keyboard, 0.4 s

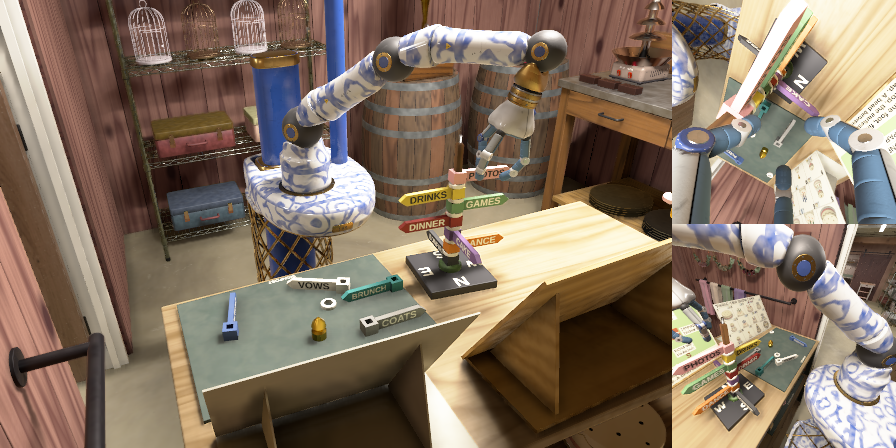R 308 432 1003, -29 95 5, 33 15 -93, 57, tips 0 -34 147, 27 16 147, -39 22 147. Base. Camera 731, -2 48 88, 100 4 0

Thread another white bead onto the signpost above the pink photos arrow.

> a58 f46 s54 k1 q2 j2 x1 thumb 0 1 0 middle 6 -3 0
